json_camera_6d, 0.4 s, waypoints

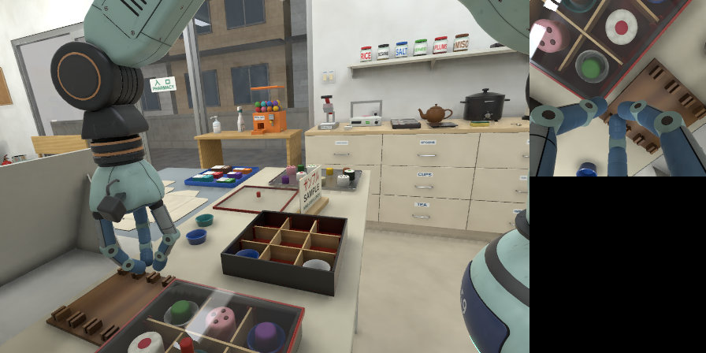R -175 122 397, 9 96 28, -97 2 24, 9, tips 0 -21 147, 8 4 147, -7 4 147. Base. Camera 320, -7 -96 -27
{"arm": {"position": [-0.175, 0.122, 0.397], "rotation": [-0.225, 0.290, -0.930, -0.971, 0.018, 0.240], "gripper": 0.009, "thumb": [0.000, -0.021, 0.147], "index": [0.008, 0.004, 0.147], "middle": [-0.007, 0.004, 0.147]}, "base": [0.000, 0.000, 0.000]}

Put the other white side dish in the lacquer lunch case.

{"arm": {"position": [-0.245, 0.145, 0.339], "rotation": [-0.485, 0.276, -0.829, -0.871, -0.071, 0.486], "gripper": 0.009, "thumb": [0.000, -0.021, 0.146], "index": [0.007, 0.004, 0.147], "middle": [-0.007, 0.004, 0.147]}, "base": [0.000, 0.000, 0.000]}
